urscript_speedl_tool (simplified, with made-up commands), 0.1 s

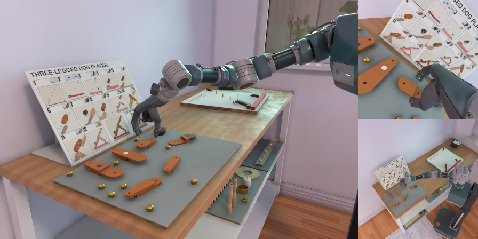R -107 315 839, 1 100 0, -90 0 43, 51, tips 15 14 124, 24 80 125, 6 80 125, -10 40 66, -22 39 60. Base. Camera 368, 0 31 95, 100 0 0

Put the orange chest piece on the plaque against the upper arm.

speedl(in_tool([0.000, 0.000, 0.000, 0.00, 0.00, 0.00]), a=5)
rq_move(119)
set_thumb([0.000, 0.000, 0.000])
set_index([0.000, 0.000, 0.000])
set_middle([0.000, 0.000, 0.000])
set_ring([0.000, 0.000, 0.000])
set_little([0.000, 0.000, 0.000])
set_base([0.000, 0.000, 0.00])
